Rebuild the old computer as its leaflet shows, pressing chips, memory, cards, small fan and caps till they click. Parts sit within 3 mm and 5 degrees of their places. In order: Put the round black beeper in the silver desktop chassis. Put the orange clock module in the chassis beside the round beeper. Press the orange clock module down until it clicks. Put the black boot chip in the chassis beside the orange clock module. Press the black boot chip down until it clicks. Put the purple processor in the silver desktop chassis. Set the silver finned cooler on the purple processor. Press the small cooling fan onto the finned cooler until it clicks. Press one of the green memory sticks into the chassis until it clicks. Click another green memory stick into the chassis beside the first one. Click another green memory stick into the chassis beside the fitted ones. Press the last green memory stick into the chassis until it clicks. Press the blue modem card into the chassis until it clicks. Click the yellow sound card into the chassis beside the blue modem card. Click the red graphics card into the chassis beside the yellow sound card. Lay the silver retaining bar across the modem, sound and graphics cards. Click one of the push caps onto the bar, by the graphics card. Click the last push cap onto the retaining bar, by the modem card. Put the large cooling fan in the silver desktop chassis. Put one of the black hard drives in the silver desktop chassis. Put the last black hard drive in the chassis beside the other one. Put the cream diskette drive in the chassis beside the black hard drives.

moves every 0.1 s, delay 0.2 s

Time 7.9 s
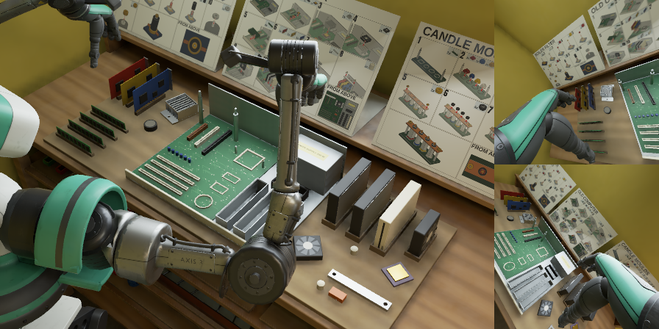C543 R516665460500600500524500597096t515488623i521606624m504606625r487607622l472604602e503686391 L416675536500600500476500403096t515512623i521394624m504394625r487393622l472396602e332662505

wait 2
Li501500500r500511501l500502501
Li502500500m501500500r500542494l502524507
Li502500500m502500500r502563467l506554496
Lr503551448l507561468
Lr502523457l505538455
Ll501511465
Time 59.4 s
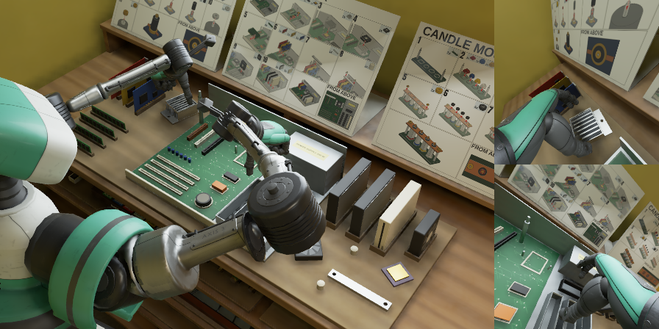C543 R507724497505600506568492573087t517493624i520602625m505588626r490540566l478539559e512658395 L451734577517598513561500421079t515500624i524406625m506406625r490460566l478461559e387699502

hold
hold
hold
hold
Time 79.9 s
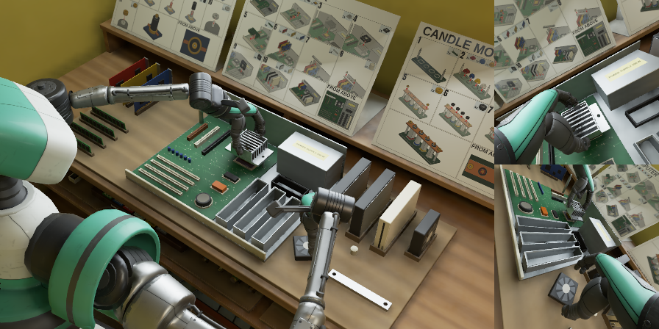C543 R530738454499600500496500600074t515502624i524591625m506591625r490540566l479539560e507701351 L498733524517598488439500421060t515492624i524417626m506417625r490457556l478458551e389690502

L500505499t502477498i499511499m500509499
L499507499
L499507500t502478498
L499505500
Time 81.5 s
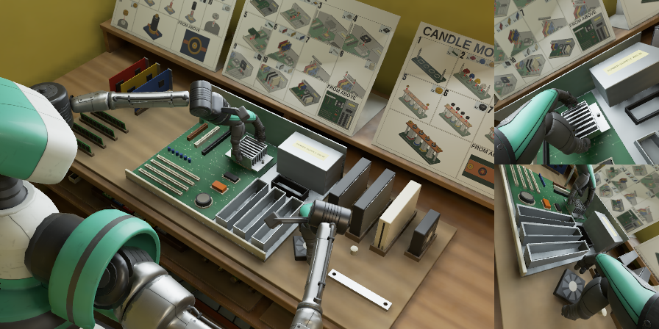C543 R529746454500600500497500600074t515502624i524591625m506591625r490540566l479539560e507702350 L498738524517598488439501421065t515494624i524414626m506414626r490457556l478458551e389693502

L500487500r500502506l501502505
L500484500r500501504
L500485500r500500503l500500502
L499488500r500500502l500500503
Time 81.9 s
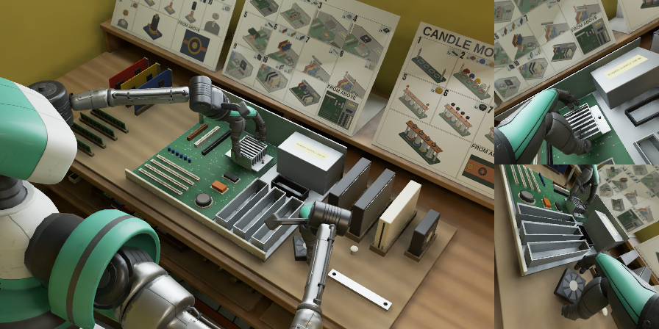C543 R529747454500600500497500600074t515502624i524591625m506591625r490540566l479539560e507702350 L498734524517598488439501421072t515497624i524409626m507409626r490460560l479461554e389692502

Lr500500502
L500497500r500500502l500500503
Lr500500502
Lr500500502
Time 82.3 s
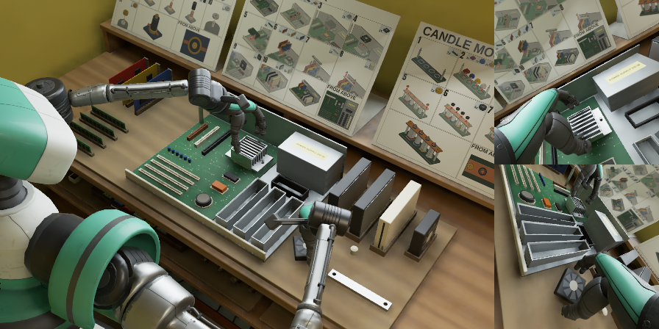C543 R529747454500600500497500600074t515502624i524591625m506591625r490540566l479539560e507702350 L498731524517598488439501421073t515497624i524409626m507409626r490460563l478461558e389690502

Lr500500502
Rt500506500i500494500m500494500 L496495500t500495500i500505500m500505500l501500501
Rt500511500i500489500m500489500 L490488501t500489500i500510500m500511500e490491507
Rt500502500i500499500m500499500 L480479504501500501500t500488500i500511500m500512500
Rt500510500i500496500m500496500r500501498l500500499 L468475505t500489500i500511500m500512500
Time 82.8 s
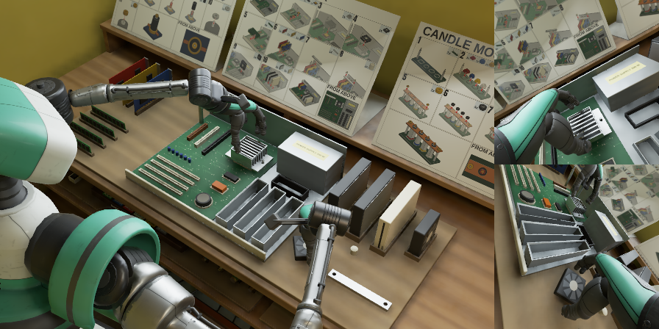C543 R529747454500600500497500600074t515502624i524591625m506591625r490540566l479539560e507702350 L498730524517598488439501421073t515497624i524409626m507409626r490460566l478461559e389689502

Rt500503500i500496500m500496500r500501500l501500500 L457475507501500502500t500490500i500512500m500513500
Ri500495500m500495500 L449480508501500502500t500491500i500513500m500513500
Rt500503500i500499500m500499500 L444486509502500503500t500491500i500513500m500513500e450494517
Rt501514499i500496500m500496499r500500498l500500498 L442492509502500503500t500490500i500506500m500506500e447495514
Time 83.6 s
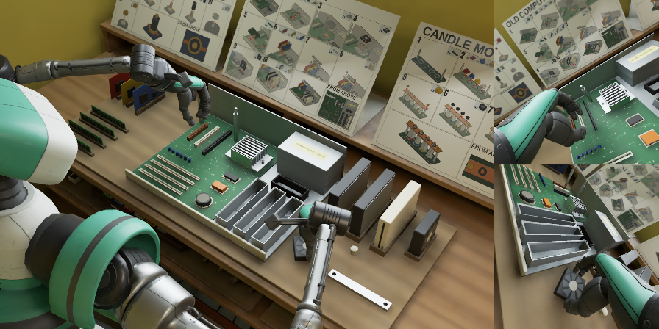C543 R529747454500600500497500600055t515513625i524583625m506583625r490541564l479539558e507702350 L464717529513599492439502421019t515471625i524436626m507437626r490460566l479461560e357683514

R500494500l501501498 L441508509501500503500t501489497i499505498m499504497r500500498l500500499
R500486500t501523496r500500497l500500498 L441510509501500503500t500499500i500501500m500500499r501500500l500500501e447504490
R499474501 L442511509501501504500t500495499i500502500m500502500r500500499l500500499e447502486
R498463501500501500500t501521497i499490499m499490498r500501497l500500498 L442512509501501503500t501492497i499504499m500504499r500499498l500500497
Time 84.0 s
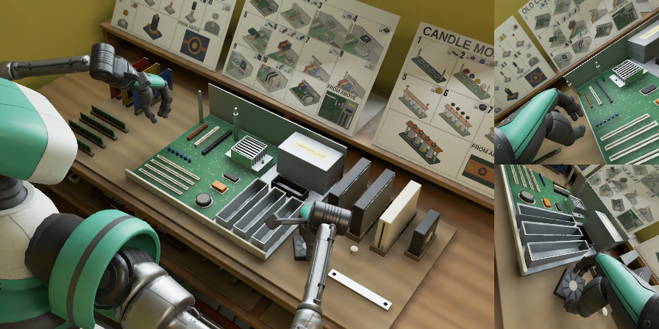C543 R529746454500600500497500600054t515513625i524582625m507582625r490540561l479539555e507702350 L443719533510599494439502421013t515468624i524440625m506440625r490460565l479461559e335685513

R495458509500503500500t501520497l500501498 L443514509501500503500t500502501i500498500m500498501r500500501l500500501
R490459522500506500500r500501498 L443516509502500503500r500500502l500500502
R485465534500509500500t501519497i499491499m500491498l500501499 L444517509502500503500l500500502
R482472541500511500500r499501499l500501499 L444518509501500503500
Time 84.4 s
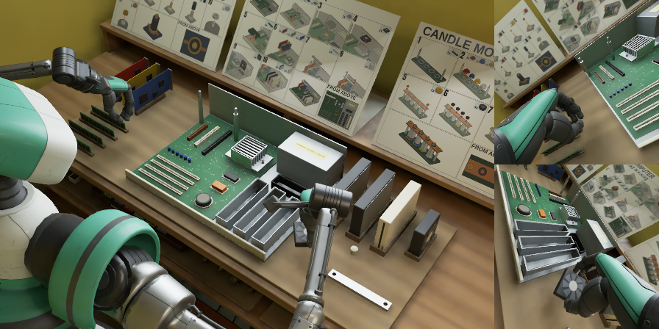C543 R529735454500600500498500600054t515513625i524582625m506582625r490541558l479540553e508700352 L419723536506600496439501421000t516460622i523444624m506444623r490460564l478461557e314687506

R480478544500512500500 L449517508501500503500
R479482546500513500500r500501499l500501499 L457516507
R479486547501514500500e509463542 L468513505501500501500
R479490548501514500500 L478509503501500501500
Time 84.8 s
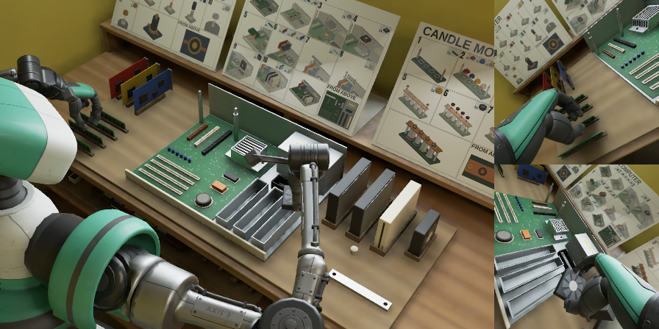C543 R522721470500600499513501599055t515513625i523582625m506582625r490542557l478541551e514687363 L394731540502600499439501421012t515467624i523440625m506440625r490460566l478461559e297690494

R479494549501514500500 L487505502
R479496549501514499500
R478500549501514499500
R478504549501513500500
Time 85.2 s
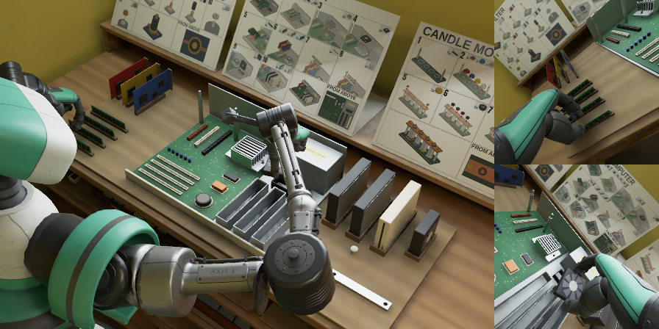C543 R514717487499600499529501596055t515513625i523582625m506582625r490542556l478542551e516672382 L385735541501600501439501421012t515467624i523440625m506440625r490460566l478461559e290690487

R479510548500513500500
R480516546500513500500
R482521540501512500500e484499549
R487524531501509500500
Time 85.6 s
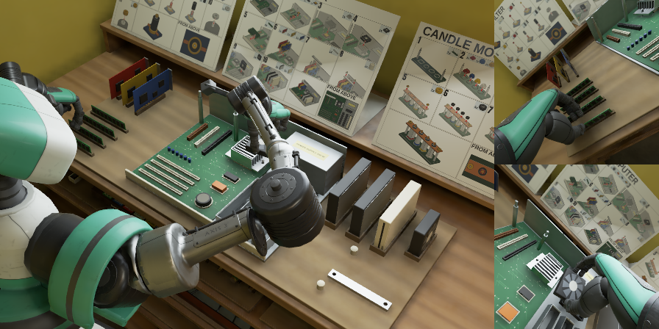C543 R504719509499600499548501588055t515513625i523582625m506582625r490542556l478542551e512661404 L384736542501600501439501421012t515467624i523440625m506440625r490460566l478461559e290690487

R492522521501506499500
R496517512501503499500 L500499499
R497511505501502500500
R499505502
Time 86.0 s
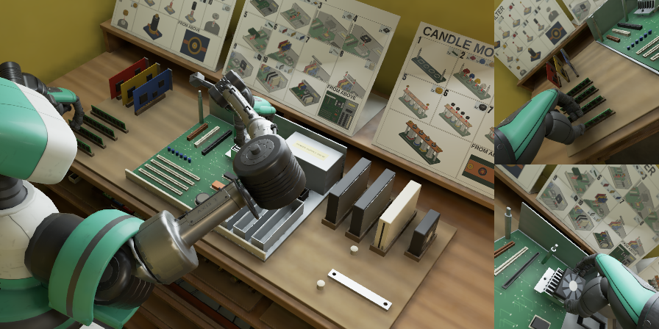C543 R498728522499600499559501580055t515513625i523582625m506582625r490542556l478542551e506661421 L384736542501600501439501421012t515467624i523440625m506440625r490460566l478461559e290690487

R500502501
hold
hold
R500499499
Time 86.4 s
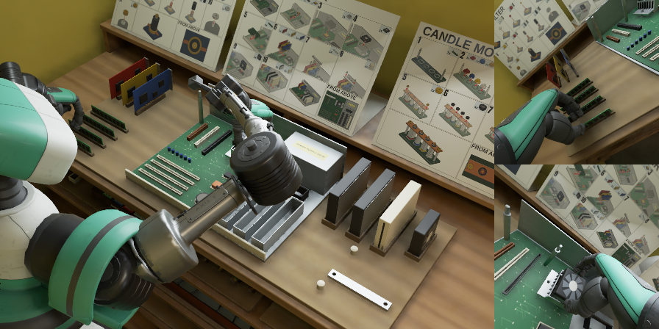C543 R497731524499600499561501579055t515513625i523582625m506582625r490542556l478542551e505662423 L384736541501600501439501421012t515467624i523440625m506440625r490460566l478461559e290690487

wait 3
R500500500
R500501499500499500500
R501503499
R501505499
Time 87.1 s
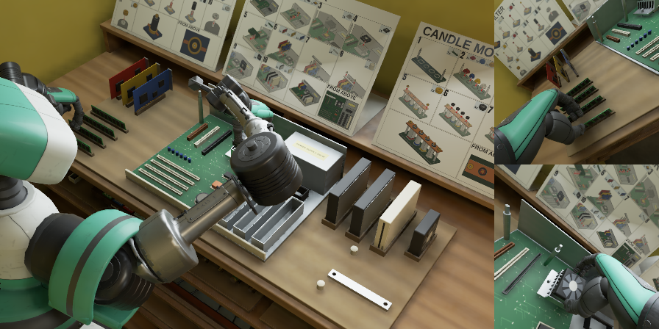C543 R497731524499600499561501579055t515513625i523582625m506582625r490542556l478542551e505662423 L384736542501600501439501421012t515467624i523440625m506440625r490460566l478461559e290690487

R500505500
R499506500
R499506500
R500506499
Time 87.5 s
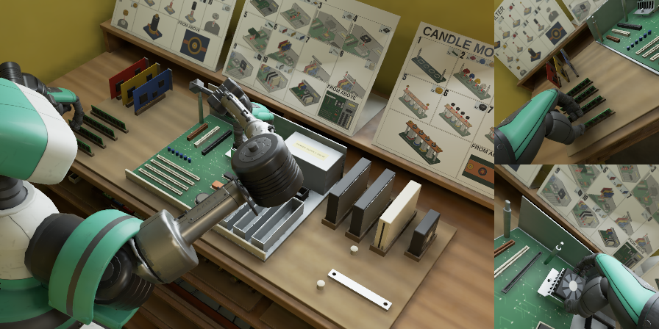C543 R498733523499600499560501580055t515513625i523582625m506582625r490542556l478542551e505663423 L384736541501600501439501421012t515467624i523440625m506440625r490460566l478461559e290690487

hold
R500503499t500521497i500491499r499501500
Ri500490499m500490498
Rt501522496i500489499m500489498
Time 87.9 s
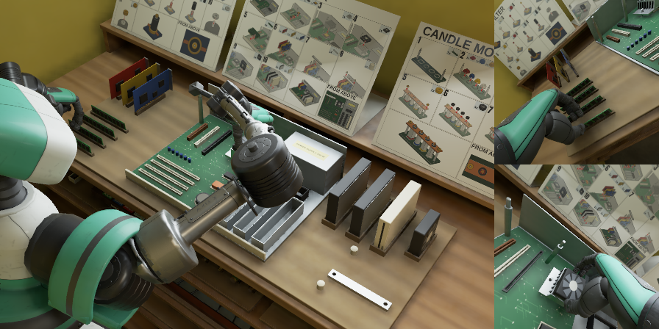C543 R497734523499600500560501580055t515513624i523582625m506582625r490542556l478542551e505663423 L384736541501600501439501421012t515467624i523440625m506440625r490460566l478461559e290690487

R500500500
hold
hold
hold
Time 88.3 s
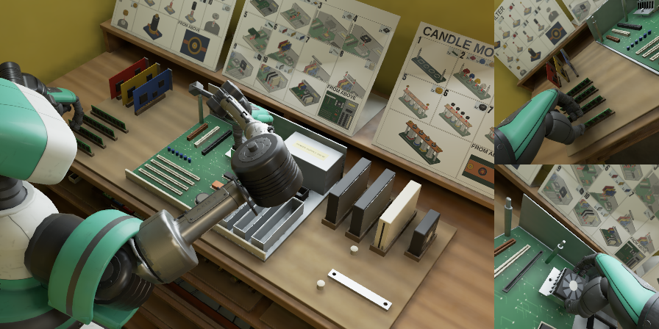C543 R497734523499600499560501580054t515513624i524582625m507582625r490543556l478542551e505663423 L384736541501600501439501421012t515467624i523440625m506440625r490460566l478461559e290690487

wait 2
R501501500t502529494i498486498m499486497
R501503500t504540489i498480497m499480495
R501506499
R500508499t504541488i499479497m500479495
R500510499t504540489
R500512500t503537490i498480497m499481495
R501514500t503534492i498482498m499482496
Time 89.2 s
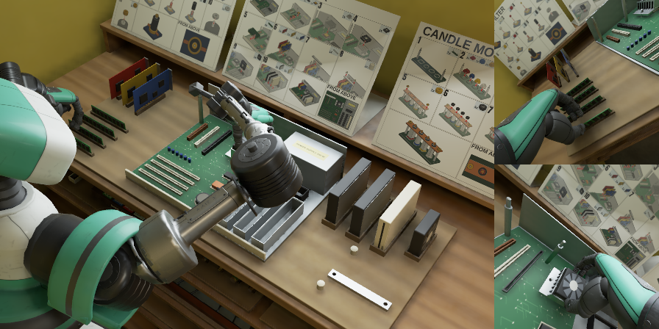C543 R497735523500600500560500580054t515514624i524582625m506582625r490543556l478542551e505664423 L383735541501600501439501421012t515467624i523440625m506440625r490460566l478461559e290690487

R501516500t503532493i498483498m499484497
R501518499499500501500t503530494i499484498
R501520499t503529494i499485498m500485497
R502501502500500500500
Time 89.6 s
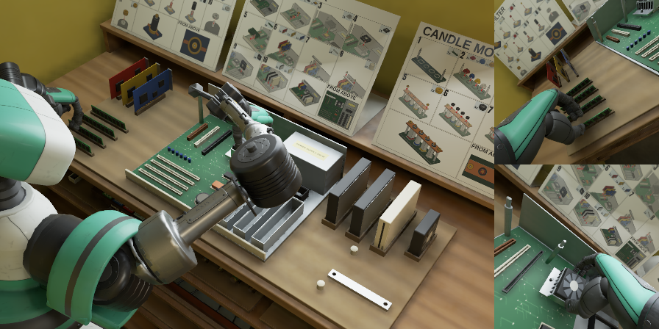C543 R497735523500600500560500580054t514513624i524582625m506582625r490543556l478542551e505664424 L383735541501600501439501421012t515467624i523440625m506440625r490460566l478461559e290690487

hold
hold
hold
hold
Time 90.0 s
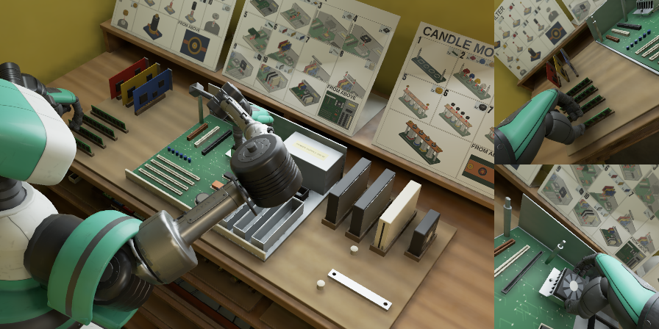C543 R497735524500600501560500580054t514512624i524581625m506582625r490543556l478542551e505664424 L383736541501600501439501421012t515467624i523440625m506440625r490460566l478461559e290690487

hold
R499500500499500500500t501520497i499491499m500491498 L500509501
R498499498498500501500t500505500i500498500m500498500 L500518500
R498498499t500499500i500501500m500501500 L500520500
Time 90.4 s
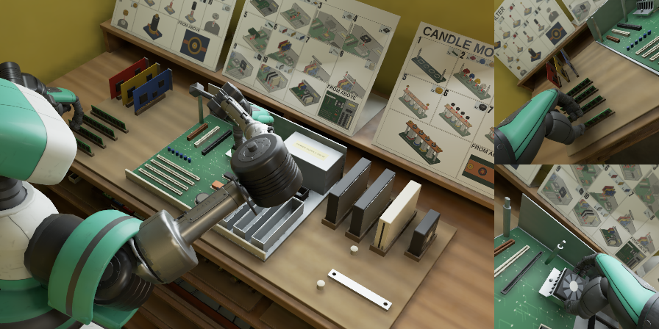C543 R498735524500600501560500580054t514512624i524581625m506581625r490543556l478542551e505664424 L384735541501600501439501421012t515467624i523440625m506440625r490460566l478461559e290690487

R499498499t500498500i500501500m500501500 L500514499
Rt500498500i500501500m500501500 L500508500
R500498499t500498500i500502500m500502500
R500497500t500494500i500506500m500506500r500499502l500499501
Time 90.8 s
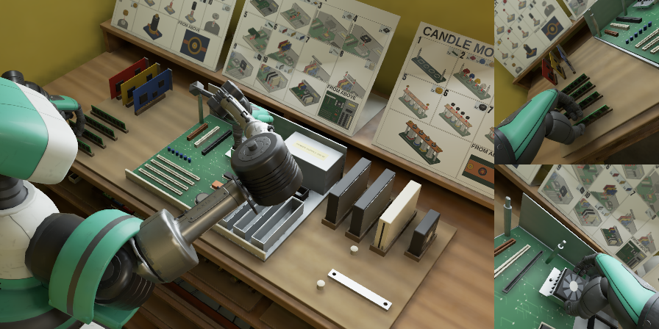C543 R497735524499600499560501580058t514510624i524583625m506583625r490543556l478542551e505663424 L384742542501600501439501421012t515467624i523440625m506440625r490460566l478461559e290691487

R500495500t501496500i500506500m500506500r500500504l501497503
R500492500i500503500m500503500r500499505l500499504
R500490499t501500500r500499503l500499503
R500490500i500499500m500499500r501497504l501500505
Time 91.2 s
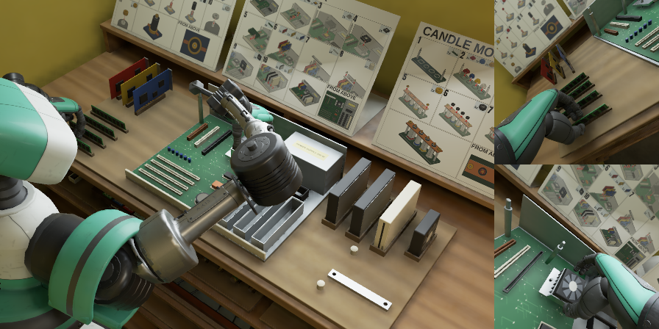C543 R497734523499600499560502580068t514505624i524588625m506588625r490542558l478540552e505663424 L384743542501600501439501421012t515467624i523440625m506440625r490460566l478461559e290691487

R500492500t500501500r500498504
R500495500l501500504
Rr500500502
Rr500500502
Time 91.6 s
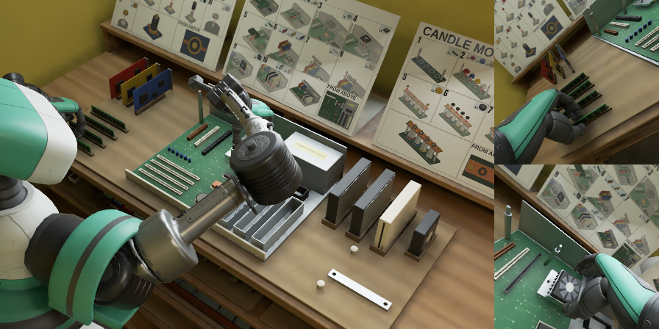C543 R497730523499600499560501580068t515505624i524588625m506588625r490540563l479539558e505662423 L384743542501600501439501421012t515467624i523440625m506440625r490460566l478461559e290691487

hold
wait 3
R500501500
hold
hold
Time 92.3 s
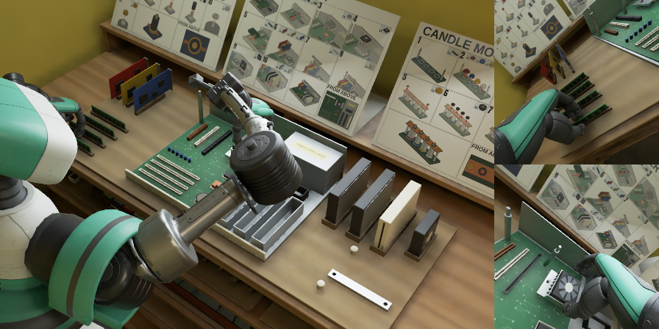C543 R497730523499600499560502580068t515506624i524588625m506588625r490540566l479539560e505661423 L384743542501600501439501421012t515467624i523440625m506440625r490460566l478461559e290691487

hold
R505496493500499500500 Lt500497500i500501500m500502500
R511491484 Lt500495500i500503500m500504500
R519486475500499499500 L500500499m500505500
R523484468500498500500 Lt500496500i500504500m500505500
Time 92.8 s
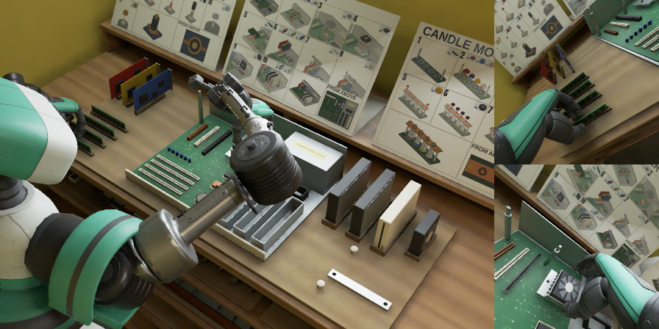C543 R498730523499600499560502580068t515506624i524588625m506588625r490540566l479539560e505661422 L384743542501600501439501421011t515466624i523440625m506440625r490460566l478461559e290691487

R527483462500498500500 Lt500496500i500504500m500505500
R530483459500498500500 Lt500498500m500502500
R531485458499497500500e514513452 Lt500501500i500504501m500499500
R531486457499497500500 Lt500497499i500500501m500502499
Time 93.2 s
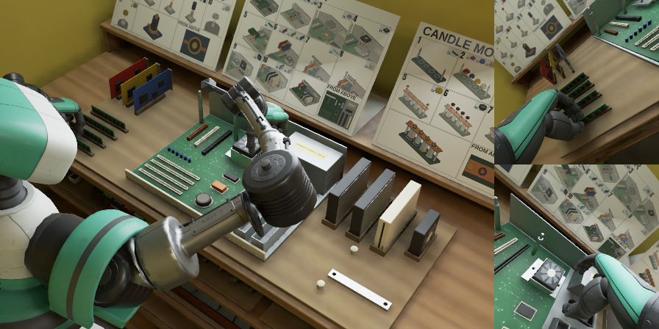C543 R507723511499600500558501581068t515506624i524588625m506588625r490540566l479539560e511661408 L384743542501600501439501421002t515462625i524444625m506445626r490460566l478461559e290691487

R532487457 L500498500t500491497i499502498m500505498r500500499l501500499
R532488457500498500500 L501495501t501484495i499505497m499508497r500500497l501500497
R531489457499497500500 L501487501t502481493i498508496m499509496
R531489457499497500500 L504482498r500500497l501500497
